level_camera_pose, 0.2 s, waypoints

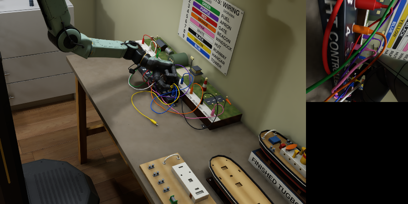R 177 858 1241, 44 44 -78, 88 -6 47, 0, tips 21 44 128, 25 67 131, 8 54 75, -13 52 67. Base. Camera 916, 6 60 79, 99 -10 0
R544715560544544422588494547000t500500500i500500500m500500500r500500500 B500500500

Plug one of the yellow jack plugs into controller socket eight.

R544715561543547423588495546000t504516491i504483489
